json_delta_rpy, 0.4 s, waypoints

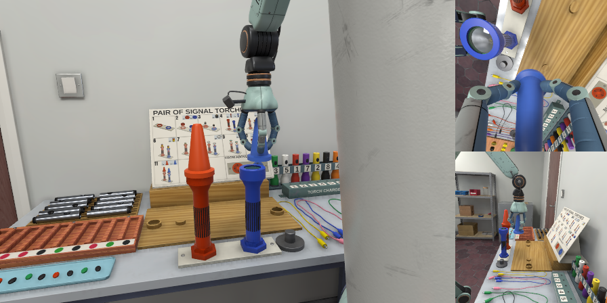R 445 -72 228, 1 0 -100, 91 -42 1, 35, tips 0 -27 146, 21 12 146, -22 13 146. Base. Camera -134 303 351, 88 -43 -19, -45 -89 -3

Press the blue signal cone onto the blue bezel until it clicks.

{"arm": {"position": {"x": -67.1, "y": 55.8, "z": 25.0}, "rotation": {"roll": 0.2, "pitch": 0.6, "yaw": -0.4}, "grip": 0.14, "thumb": {"thumb_x": 0.0, "thumb_y": 19.6, "thumb_z": -8.5}, "index": {"index_x": -25.8, "index_y": -14.2, "index_z": -15.1}, "middle": {"middle_x": 24.8, "middle_y": -14.6, "middle_z": -14.3}}, "base": {"forward": 0.1, "left": 0.0, "turn_left": 0.0}}
